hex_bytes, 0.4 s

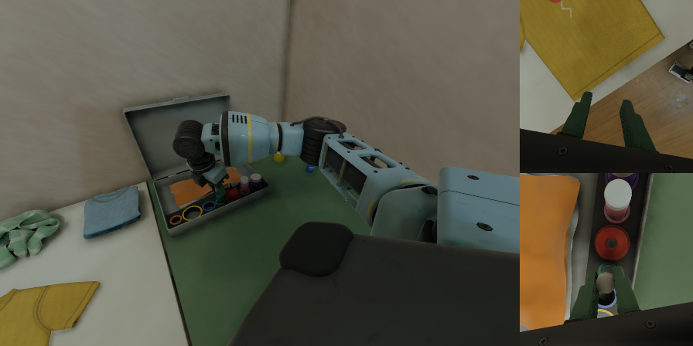R -131 409 449, 15 97 21, 80 0 -60, 20. L -410 318 -149, -16 98 13, 94 19 -29, 37. Base. Head -53 37. Camera 1264, 0 60 80, 100 0 0

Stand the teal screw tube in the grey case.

7DC7FE87B800800800FFF800800800800800800A99800800800800800
